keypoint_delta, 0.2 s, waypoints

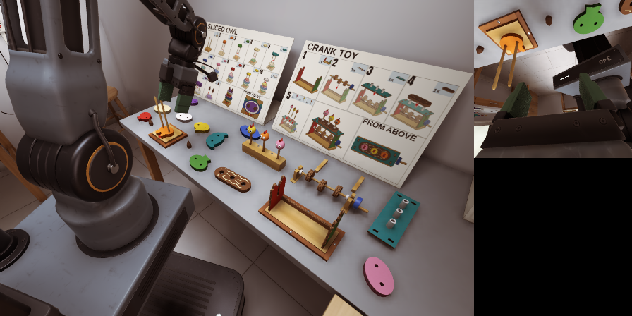R -186 309 584, -33 90 -29, 66 0 -75, 84. Base. Camera 1227, -1 67 75, 100 2 0

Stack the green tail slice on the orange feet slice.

R516532456513507514508507510 B500500500
